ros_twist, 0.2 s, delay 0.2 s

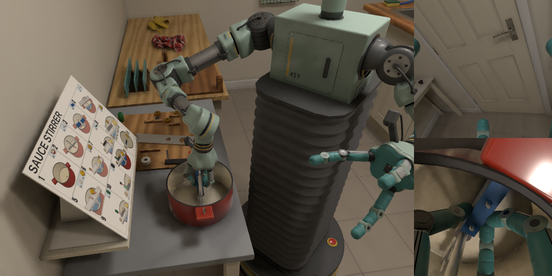R 434 -156 46, 6 -4 -100, -75 66 -7, 13, tips 0 -21 146, 6 9 142, -6 9 143. L 518 287 394, 94 -34 -7, -33 -94 7, 142, tips 0 82 147, 71 -41 147, -71 -41 147. Base. Camera 926 350 788, -57 -54 -62, -67 74 -3

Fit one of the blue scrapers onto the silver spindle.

right_twist: {linear: {x: -0.002, y: 0.002, z: 0.000}, angular: {x: 0.00, y: 0.00, z: 0.00}}
right_gripper: {position: 0.040}
right_thumb: {thumb_x: 0.000, thumb_y: -0.013, thumb_z: 0.003}
right_index: {index_x: 0.035, index_y: 0.014, index_z: 0.007}
right_middle: {middle_x: -0.031, middle_y: 0.008, middle_z: 0.008}
left_twist: {linear: {x: 0.000, y: 0.000, z: 0.000}, angular: {x: 0.00, y: 0.00, z: 0.00}}
left_gripper: {position: 0.142}
left_thumb: {thumb_x: 0.000, thumb_y: 0.000, thumb_z: 0.000}
left_index: {index_x: 0.000, index_y: 0.000, index_z: 0.000}
left_middle: {middle_x: 0.000, middle_y: 0.000, middle_z: 0.000}
cmd_vel: {linear: {x: 0.000, y: 0.000}, angular: {z: 0.00}}
